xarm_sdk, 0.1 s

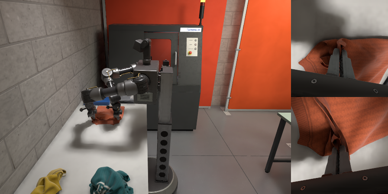R 314 -45 43, 2 -43 -90, 3 -90 43, 3. L 545 -35 43, 2 -43 -90, 4 -90 43, 4. Base. Camera -82 1531 934, 8 -92 -39, -100 -9 1
right.set_servo_cartesian([314.5, -45.2, 43.2, 154.8, -0.1, 2.2])
right.set_gripper_position(25)
left.set_servo_cartesian([545.3, -34.7, 43.0, 154.8, -0.2, 2.5])
left.set_gripper_position(29)
base.move(0.0, 0.0, 0.0)

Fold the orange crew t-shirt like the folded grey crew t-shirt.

right.set_servo_cartesian([316.0, -44.0, 39.2, 155.3, -0.1, 2.2])
right.set_gripper_position(0)
left.set_servo_cartesian([546.2, -33.5, 38.6, 155.1, -0.2, 2.5])
left.set_gripper_position(0)
